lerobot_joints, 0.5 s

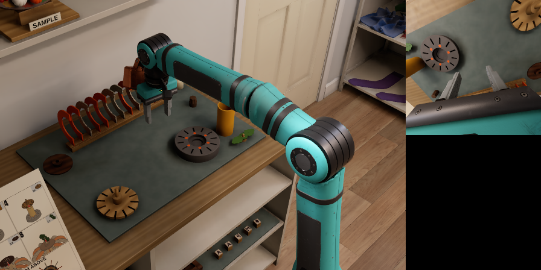R joints -8 5 91 0 85 8, 698 92 178, -1 0 -100, -1 100 0, 58. Base. Camera -365 741 1176, 60 -46 -65, -59 -81 3
{"j1.pos": -8.1, "j2.pos": 4.5, "j3.pos": 90.7, "j4.pos": 0.3, "j5.pos": 84.9, "j6.pos": 7.7, "grip.pos": 53, "forward.pos": 0.0, "left.pos": 0.0, "turn_left.pos": 0.0}

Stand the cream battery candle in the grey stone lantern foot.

{"j1.pos": 1.6, "j2.pos": 14.5, "j3.pos": 82.0, "j4.pos": -0.1, "j5.pos": 83.3, "j6.pos": -2.1, "grip.pos": 53, "forward.pos": -0.1, "left.pos": 0.0, "turn_left.pos": 0.0}
